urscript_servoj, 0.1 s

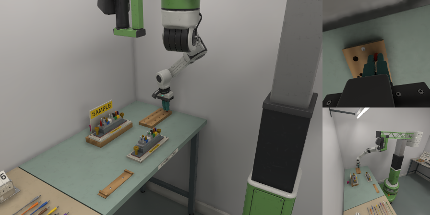R joints 80 73 -127 53 -92 49 -104, 656 -448 846, -1 -14 -99, -100 7 0, 7. Torso joints 609. Base. Camera -170 939 1614, 48 -77 -43, -85 -53 -1
servoj([1.4003, 1.2765, -2.2114, 0.9308, -1.6063, 0.8480, -1.8109])
rq_move(236)
set_torso([0.609])
set_base([0.000, 0.000, 0.0000])

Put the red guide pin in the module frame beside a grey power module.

servoj([1.4035, 1.2850, -2.2118, 0.9428, -1.6064, 0.8515, -1.8049])
rq_move(254)
set_base([0.000, 0.000, -0.0001])
